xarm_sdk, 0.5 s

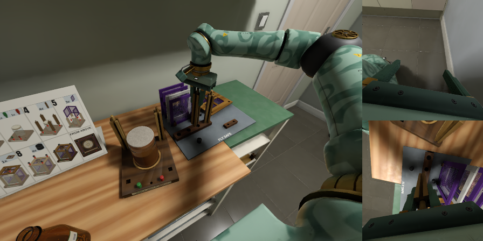R 519 -292 1025, 0 0 -100, 88 47 0, 26. L -97 336 468, -71 -1 -71, 12 98 -13, 110. Base. Head -27 44. Camera 150 -37 1350, 64 -32 -70, -45 -89 0
right.set_servo_cartesian([519.4, -292.4, 1024.9, 179.8, 0.1, 118.0])
right.set_gripper_position(198)
left.set_servo_cartesian([-97.0, 336.0, 468.0, -169.7, -44.2, 165.9])
left.set_gripper_position(850)
base.move(0.0, 0.0, 0.0)
head.move(-26.6, 44.3)

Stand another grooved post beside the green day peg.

right.set_servo_cartesian([457.3, -186.6, 1054.8, 180.2, -0.1, 105.6])
right.set_gripper_position(2)
left.set_servo_cartesian([-97.1, 336.2, 467.8, -169.7, -44.2, 165.9])
